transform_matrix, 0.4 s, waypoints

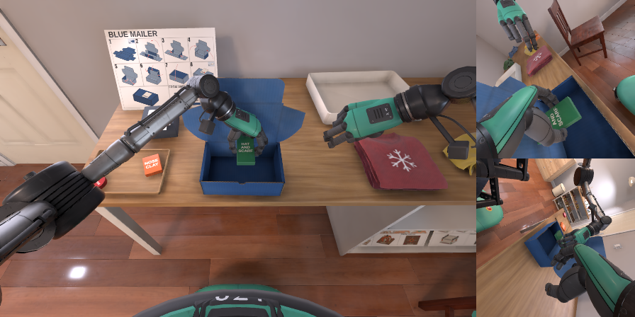R 456 -260 204, 40 6 -91, -14 99 0, 36, tips 15 21 124, 24 72 125, 6 72 125, -10 40 66, -21 39 60. L 491 -23 125, 0 1 -100, 3 100 1, 47, tips 15 -15 124, 23 -77 125, 6 -77 125, -10 -42 56, -22 -42 51. Base. Head 0 49. Camera 103 -1 585, 61 0 -79, 0 -100 0
right matrix: -0.905 -0.140 0.401 0.456 -0.128 0.990 0.058 -0.260 -0.406 0.001 -0.914 0.204; gripper: 0.036; thumb: 0.015 0.021 0.124; index: 0.024 0.072 0.125; middle: 0.006 0.072 0.125; ring: -0.010 0.040 0.066; little: -0.021 0.039 0.060
left matrix: -1.000 0.027 0.000 0.491 0.027 1.000 0.013 -0.023 0.001 0.013 -1.000 0.125; gripper: 0.047; thumb: 0.015 -0.015 0.124; index: 0.023 -0.077 0.125; middle: 0.006 -0.077 0.125; ring: -0.010 -0.042 0.056; little: -0.022 -0.042 0.051
base: 0.000 0.000 0.000
head: 0.000 0.852

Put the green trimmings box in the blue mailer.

right matrix: -0.905 -0.141 0.402 0.456 -0.128 0.990 0.058 -0.259 -0.406 0.002 -0.914 0.204; thumb: 0.016 0.021 0.124; index: 0.024 0.073 0.125; middle: 0.006 0.072 0.124; ring: -0.010 0.040 0.067; little: -0.021 0.039 0.059
left matrix: -1.000 0.026 0.006 0.492 0.026 1.000 0.009 -0.043 -0.005 0.009 -1.000 0.051; gripper: 0.032; thumb: 0.016 -0.027 0.123; index: 0.023 -0.071 0.124; middle: 0.006 -0.072 0.123; ring: -0.011 -0.043 0.056
head: -0.001 0.849
